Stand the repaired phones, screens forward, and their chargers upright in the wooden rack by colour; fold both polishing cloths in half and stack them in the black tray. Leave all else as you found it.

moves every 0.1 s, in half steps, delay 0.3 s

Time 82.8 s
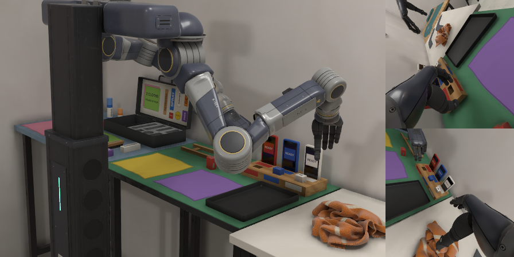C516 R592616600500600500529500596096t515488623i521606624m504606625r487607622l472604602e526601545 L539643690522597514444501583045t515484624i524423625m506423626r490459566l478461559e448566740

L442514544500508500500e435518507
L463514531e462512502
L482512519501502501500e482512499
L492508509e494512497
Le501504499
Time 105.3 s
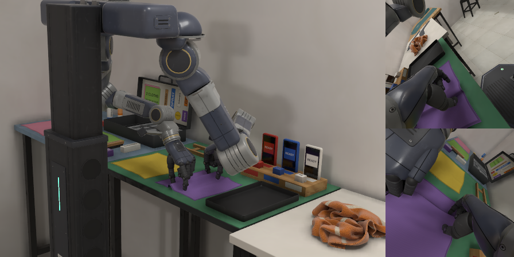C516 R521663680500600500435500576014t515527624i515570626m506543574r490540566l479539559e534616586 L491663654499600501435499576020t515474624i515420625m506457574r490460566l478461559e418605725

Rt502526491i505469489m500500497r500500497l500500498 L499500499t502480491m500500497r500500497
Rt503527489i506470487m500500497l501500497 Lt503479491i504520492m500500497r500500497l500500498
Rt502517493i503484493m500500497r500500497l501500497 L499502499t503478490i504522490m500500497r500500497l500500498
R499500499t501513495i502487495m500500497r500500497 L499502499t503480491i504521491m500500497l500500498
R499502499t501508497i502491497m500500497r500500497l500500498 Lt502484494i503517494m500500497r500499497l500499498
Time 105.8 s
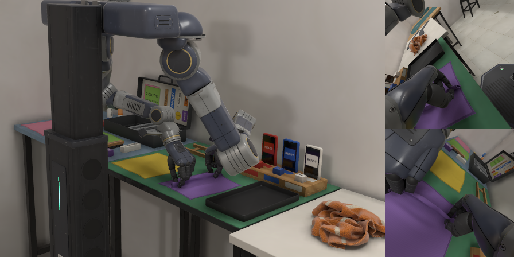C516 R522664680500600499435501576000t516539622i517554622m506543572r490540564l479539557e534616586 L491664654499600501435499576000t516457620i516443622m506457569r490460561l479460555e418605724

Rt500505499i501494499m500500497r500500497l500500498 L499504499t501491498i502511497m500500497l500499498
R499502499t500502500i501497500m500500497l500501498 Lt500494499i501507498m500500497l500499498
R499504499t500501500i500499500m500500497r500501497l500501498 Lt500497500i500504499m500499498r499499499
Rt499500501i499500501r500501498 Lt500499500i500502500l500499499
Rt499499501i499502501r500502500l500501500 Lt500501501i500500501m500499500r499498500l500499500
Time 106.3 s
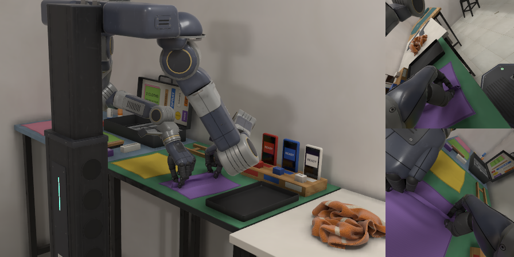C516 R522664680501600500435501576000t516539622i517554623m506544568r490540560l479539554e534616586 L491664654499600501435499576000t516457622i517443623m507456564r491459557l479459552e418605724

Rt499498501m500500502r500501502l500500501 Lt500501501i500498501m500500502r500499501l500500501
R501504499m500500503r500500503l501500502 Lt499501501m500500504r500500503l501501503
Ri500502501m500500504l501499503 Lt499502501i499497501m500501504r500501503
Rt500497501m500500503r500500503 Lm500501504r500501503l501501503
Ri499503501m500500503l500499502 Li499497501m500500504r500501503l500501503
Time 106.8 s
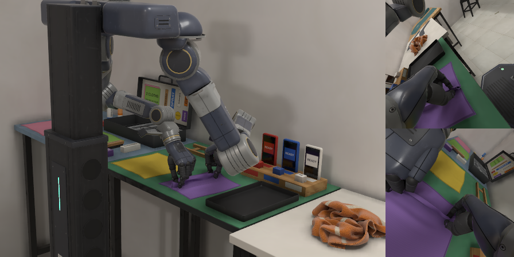C516 R522664680500600500435501576000t516538623i516555624m507544566r490541559l478541553e534616586 L492664654499600501435499576000t516459623i516443624m507456564r490458557l478459552e418605725

Rr500500502l500500502 Lt500503501
Rm500500502 Lm500500503r500500502l500501502
Rt500501500i500499500l500500501 Lt500499500i500500501
Rt500506498i501494498m500500499r500500499l500500499 Lt501494498i501505499m500500499r500500499l501500499
Rt501512496i502489496m500500497r500500497l500500498 Lt501488495i502511496m500500497r500500497l501499498
Ri502488496 Lt501487495l501499498
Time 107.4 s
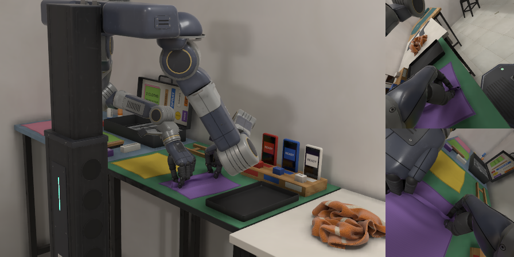C516 R522664680500600500435501576000t516538623i516555624m507543572r490541563l479540558e534616586 L491664654499600501435499576000t515458623i516443624m507457572r490459563l478461557e418605725

Rm500500497r500500497l501501498 Lm500500497r500500497l500499498
Rt501512496i502488495m500500497r500500497l501501498 Lm500500497l500500498
Rm500500497l501501498 Lm500500497r500499497l500500498
Rt501513496m500500497r500501497l500500498 Lm500500497l500499498
Rm500500497l500500498 Lm500500497r500499498l500499498
Lm500499498r500499498
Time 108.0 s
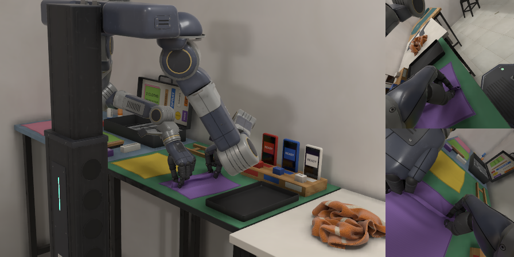C516 R522664680500600500435500576000t516538623i516554624m507544568r490541559l479540554e534616586 L492664654499600501435499576000t516458623i516444624m507456567r490459559l479460554e418605725

Rm500501498r499501499l500501499 Ll500499499
R499502499t501512496i502488496 L499504501t501488496r500499499
R499498499t501511496i502489496l500501499 L499500501t501489496i502509497m500499499
R500492497 L499494501
R498484496 L500486500500502500500i501509497
R496474496 L500474500
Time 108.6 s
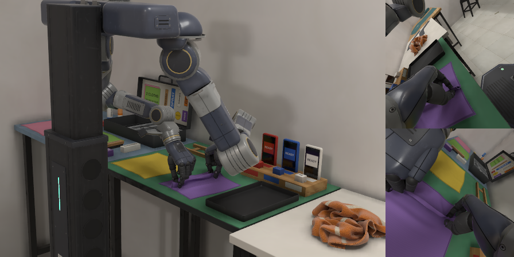C516 R522664680501600499435501576000t516539623i516554625m507545563r490542556l478542551e534616586 L492663654499600501435499576000t516458623i516444624m507455563r490457556l478458551e418605725

R497462497 L500464500
R497450497 L500452500t501490496
R496440499t501510496 L500440500
R497432500 L500430500
R499426499 L500426497
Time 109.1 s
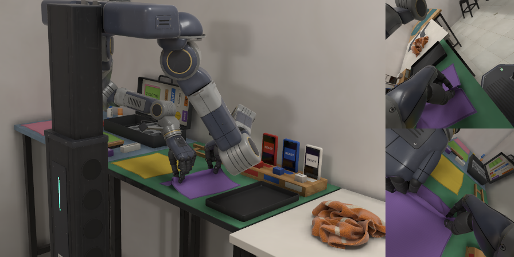C516 R522657679501600499435501576000t516539623i517554625m507545563r490543556l478542551e536615586 L492657655499600501436499577000t515458623i516443624m507455562r490457556l478458551e419603726

R499426499e536474515 L500428497
R499430499e536472517 L499432499
R499442499e527476515 L499442499
R497460500 L499460499
R499476499 L499478499
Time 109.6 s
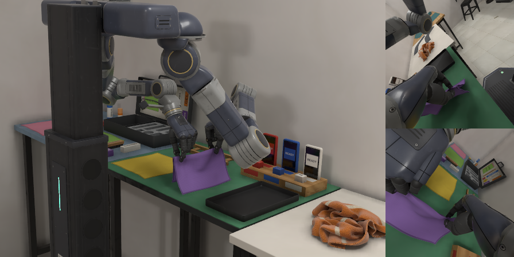C516 R521639679501600500435501576000t516538623i517554624m507545563r490543556l478542551e542611588 L492639655499600501436499577000t515458623i516444624m507455562r490457556l478458551e423600729

hold
hold
L499500499
hold
hold
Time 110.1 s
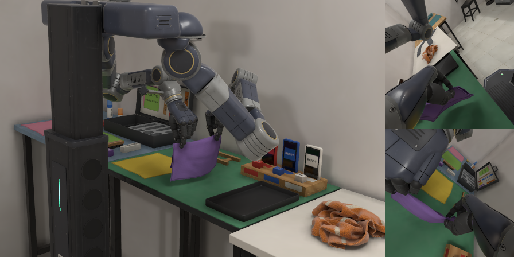C516 R521629679501600499435501576000t516538623i517554624m507545563r490543556l478542551e546607591 L492630655499600501436499577000t515458623i516444624m507455562r490457556l478458551e427598731

hold
hold
hold
hold
hold
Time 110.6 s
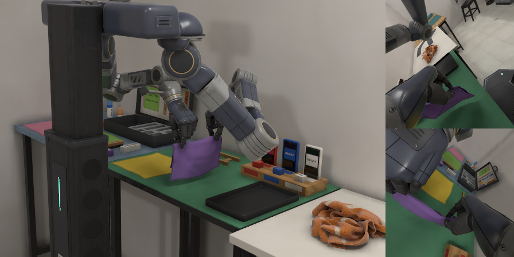C516 R521630679501600499435501576000t516538623i517554624m507545563r490543556l478542551e546607591 L492630655499600501436499577000t515458623i516444624m507455562r490457556l478458551e427598731

hold
hold
hold
hold
hold
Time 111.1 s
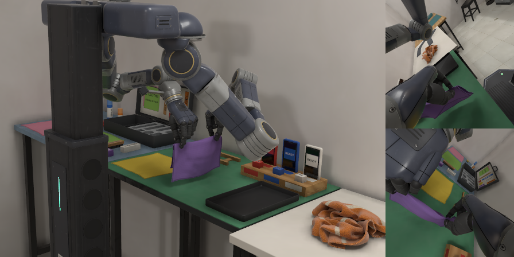C516 R521630679501600499435501576000t516538623i517554624m507545563r490543556l478542551e546607591 L492630655499600501436499577000t515458623i516444624m507455562r490457556l478458551e427598731

hold
hold
hold
hold
hold
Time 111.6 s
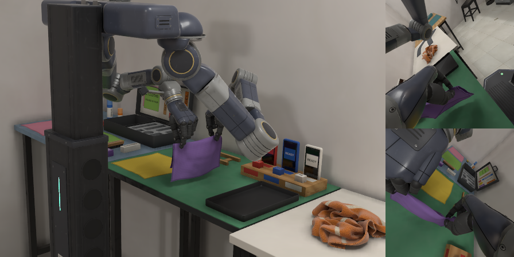C516 R521630679501600499435501576000t516538623i517554624m507545563r490543556l478542551e546607591 L492630655499600501436499577000t515458623i516444624m507455562r490457556l478458551e427598731

hold
hold
R500498497 L500498497
R510496490 L511496488501498501500
R524492481503500503500 L526492478503496503500
R546488466506498506500 L549488463506496506500
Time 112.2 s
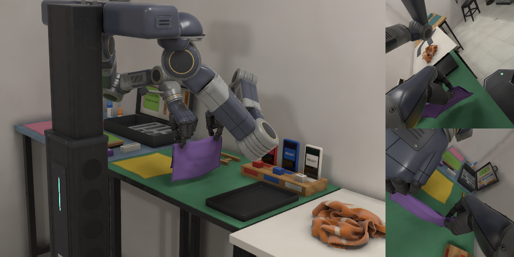C516 R521630679501600499435501576000t516538623i517554624m507545563r490543556l478542551e546607591 L492630655499600501436499577000t515458623i516444624m507455562r490457556l478458551e427598731

R562484452507494507500 L567486450510496507500
R569486445510494510500 L573486440512494508500
R569488442512496511500 L572486436512494508500e627464447
R564492439513498512500 L566492436513498510500e617456440
R558498439514498514500 L561498436514500511500e603458430
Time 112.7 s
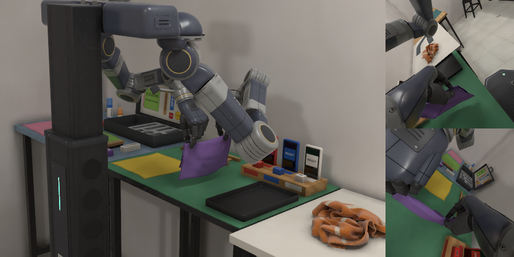C516 R531627672497600503434496575000t516538623i517554624m507545563r490543556l478542551e545607584 L502627648495600505434493575000t515458623i516444624m507455562r490457556l478458551e447597726

R554506441514500514500 L554504438514500514500e587462423
R550512445514500514500 L549510442514498514500e572466422
R541522454514500514500 L541522451514500511500e553476427
R533534462512500511500 L532534464513500510500e535488437
R523544473507500507500 L522546474507500507500e520500453
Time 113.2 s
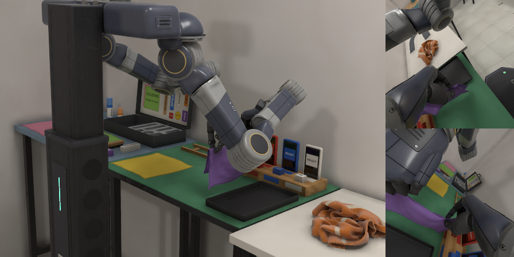C516 R548626656485597517434477572000t516538623i517554624m507545563r490543556l478542551e538609572 L521626631482597518434475571000t515458623i516444624m507455562r490457556l478458551e478586708

R515550481504500504500 L515550481504500504500
R510552487 L510552487
R507550487 L508550488
R507546487e499498499 L508548488
R511542486e504496498 L510544487
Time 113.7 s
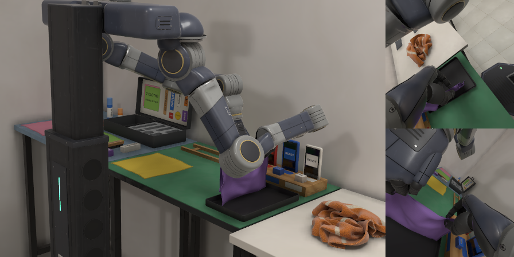C516 R558638647475593527437463568000t516538623i517554624m507545563r490543556l478542551e533613569 L530638621473592528437461567000t515458623i516444624m507455562r490457556l478458551e488584691

R515538481e506496500 L514540483
R518534478 L518534478
R521530475 L519528477
R521524475 L521526475
R522518474 L522520474
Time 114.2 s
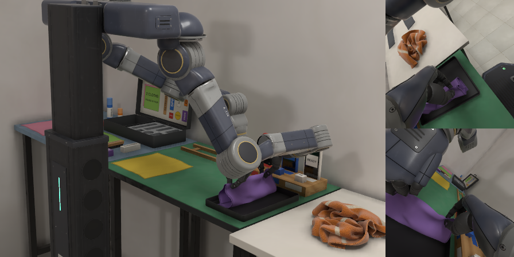C516 R561650642475593527437463568000t516538623i517554624m507545563r490543556l478542551e533612569 L534650617473592528437461567000t515458623i516444624m507455562r490457556l478458551e488588683

R522514474 L522514474
R521512475 L521512475
R519510477 L519510477
R514506483 L514506483
R507502490 L508502488
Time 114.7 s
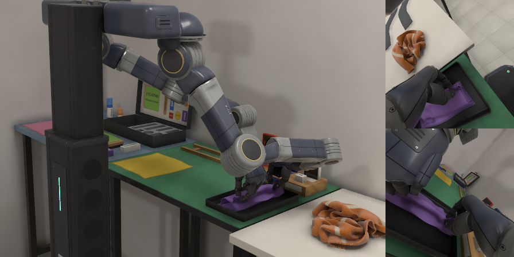C516 R568656636475593527437463569000t516538623i517554624m507545563r490543556l478542551e535611569 L540656610473592528437461567000t515458623i516444624m507455562r490457556l478458551e489587674

R501500496 L501500496
hold
hold
hold
hold
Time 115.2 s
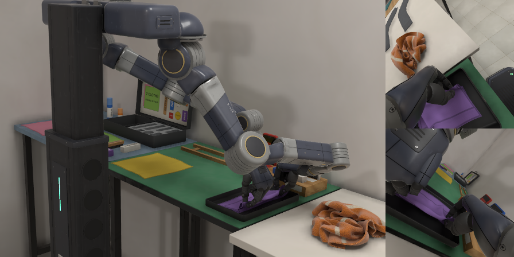C516 R571658632475593527437464569000t516538623i517554624m507545563r490543556l478542551e537609569 L544658606473592528437461567000t515458623i516444624m507455562r490457556l478458551e490586666

hold
R494498500
L496498502
hold
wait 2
Rt500508497i501492497m500500501l500500501 Lt501492497i501507497m500501501r500500501l500501501
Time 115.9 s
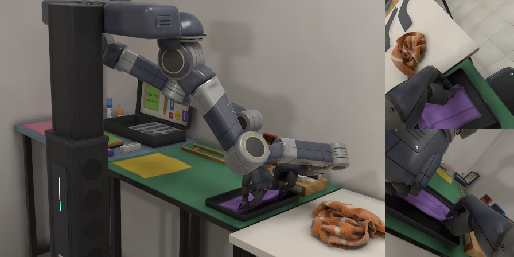C516 R571658632475593527437464569000t516538623i517554624m507545563r490543556l478542551e537610569 L543658606473592528437461567000t515458623i516444624m507455562r490457556l478458551e490586666

Rt500500499i500502499m500498503r500499502 Lt500502500i500499500m499500502r500501504l501502503
Rt500490501i499512501m499500506r500498507l501499504 Lt500513501i499490501m499503507r500502508l501502506
Rt500486501i499515501m499499506r500498508l501498505 Lt500517501i499488501m499501510r500501506l501502507
Ri499512501m500500504r500499506 Lt500514501i499490501r500500502
Rm500500502r500500504 Lm500499504r500500502l500500502
Rm500500502l500500502 Lm500500502l500500501
Rm500500502
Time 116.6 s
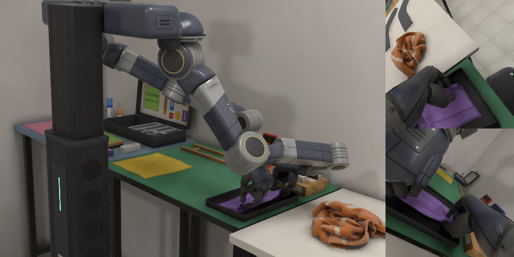C516 R571658632475593527437464569009t516530624i516564625m506544569r490540562l479541555e537610569 L543658606473592528437461567007t515469624i516435625m506457570r490459563l479461557e490586666

Rm500500502l500500502 Lr500500502
Rm500500502 Lr500501501
R497494500m500500502 L497494500499500499500r500501501
R499486501497500497500l501499501 L496486499498500496500
R497472506494500494500 L493472502496502493500
R490456510490498490500e502492486 L487456507490502490500e500498555
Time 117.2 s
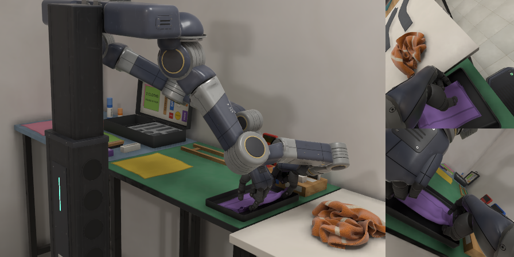C516 R571658632475593527437464569017t515524624i515569625m506543573r490540566l478540559e537609569 L543658606474592528437462567017t515476625i515431625m506457574r490460566l479461559e490586667

R479448522486498486500e501494484 L475448520486500486500e494504582
R464448538484500485500e498500493 L461448538483500483500
R448460555486502486500e494506503 L446460554486500486500
R435476565490500490500 L434478564488502492500
R428490570494500494500 L425492570493502496500
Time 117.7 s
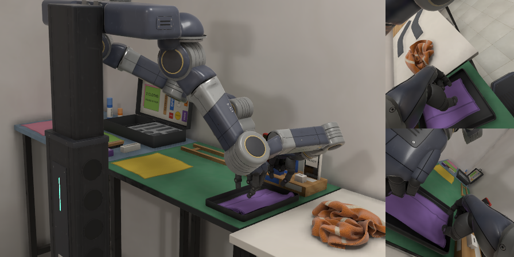C516 R568647636485598516433478571017t515524624i515569625m506543574r490540566l479539560e536609566 L539647610485597518434477571017t515476625i515431625m506457574r490460566l479461559e487588686

R425498573496502496500 L423500576497502497500e429530584
R424502574497502497500 L423504576497502497500e423524578
R424502574497500497500 L423504576e414522573
R423502576497500497500 L421504577499500499500e407518566
R423502576 L421506577499502499500e398512563
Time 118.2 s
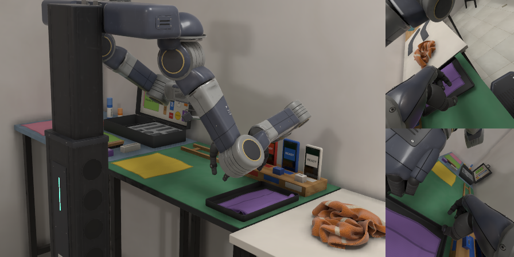C516 R549644656491599509433487573017t515524624i515569625m506543574r490540566l479539560e533613572 L520644629492599511433486573017t515476625i515431625m506457574r490460566l479461559e468597711

R423502573500502497500 L423506576497502500500e393504558
R424502571498502496500 L424504577497502500500e385490554
R425502573497502497500 L423504578499502499500e381478550
R426502575497502497500 L421506577499502499500e378464544
R426502575498502496500 L423506576e376452537
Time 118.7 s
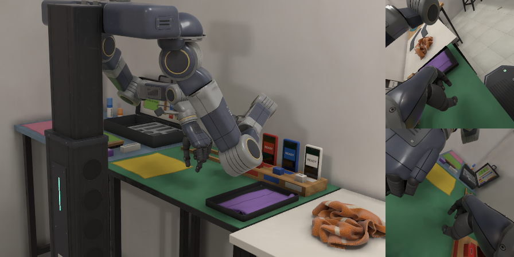C516 R528645676494600506433491574017t515524624i515569625m506543574r490540566l479539560e535615584 L499645650494600507434491574017t515476625i515431625m506457574r490460566l479461559e439599728

R425502573 L423506576497502500500e378436527
R427502571500500497500 L423506576e379422520
R428502573497502497500 L424504577499500499500
R427502574497502497500 L424504577497502497500
R427502574500502497500 L424504574
